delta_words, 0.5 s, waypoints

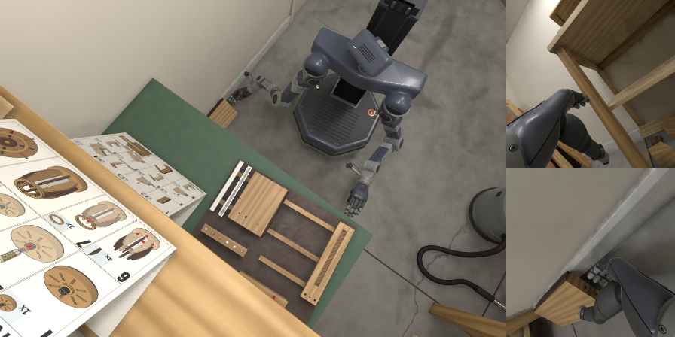R -140 2016 962, -68 13 -72, -41 75 52, 56, tips 14 11 124, 21 82 125, 4 82 125, -12 83 122, -27 85 109. L 468 1619 197, -39 58 -72, 28 82 51, 96, tips 15 12 123, 21 -106 124, 4 -106 125, -13 -107 122, -28 -104 102. Base. Camera 2103, 0 97 24, 100 0 0

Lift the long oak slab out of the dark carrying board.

R left 9 down 13 near 1 tipaway 0 close 1t500500501i500500500m500500500r500500500l500500500 L right 0m500500500 B500500500
